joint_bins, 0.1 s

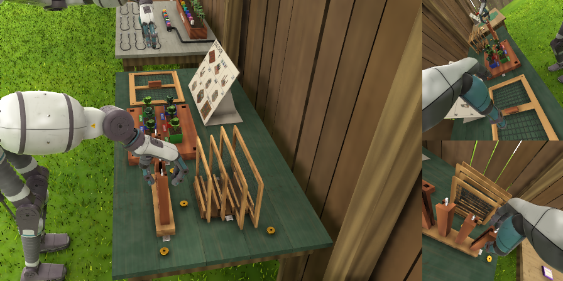R joints 63 82 -73 101 64 -40 30, 619 -554 218, 0 1 -100, 100 -1 0, 48, tips 21 24 153, 34 92 154, 9 93 154. L joints 51 60 -35 82 102 -85 -69, 641 455 276, 0 0 -100, -17 99 0, 119, tips 22 14 152, 30 -130 154, 6 -130 154. Torso joints 565. Base. Camera 570 -1377 939, 18 79 -58, 98 -20 3

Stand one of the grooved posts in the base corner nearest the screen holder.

128 128 128 128 128 128 128 89 128 130 128 128 125 128 128 125 128 128 128 128 128 128 128 128 255 128 128 128 128 128 128 128 128 128 128 128 128 128
